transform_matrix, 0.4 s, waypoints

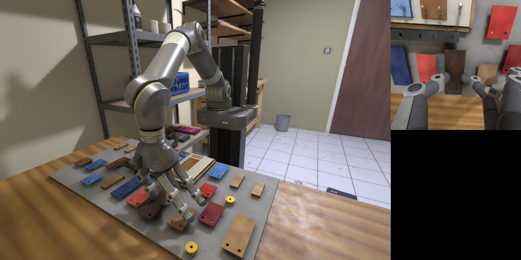R 714 136 55, 0 0 -100, -1 100 0, 23, tips 0 -25 176, 30 120 161, 0 21 178, -30 120 161. Base. Camera 1014 457 408, -79 -51 -35, -53 85 -3
matrix: -1.000 -0.012 0.002 0.714 -0.012 1.000 -0.003 0.136 -0.002 -0.003 -1.000 0.055; gripper: 0.023; thumb: 0.000 -0.025 0.176; index: 0.030 0.120 0.161; middle: 0.000 0.021 0.178; ring: -0.030 0.120 0.161
base: 0.000 0.000 0.000

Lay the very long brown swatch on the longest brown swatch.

matrix: -1.000 -0.013 -0.009 0.664 -0.013 1.000 -0.006 0.124 0.009 -0.006 -1.000 0.094; gripper: 0.021; thumb: 0.000 -0.025 0.175; index: 0.030 0.123 0.158; middle: 0.000 0.019 0.178; ring: -0.030 0.123 0.158
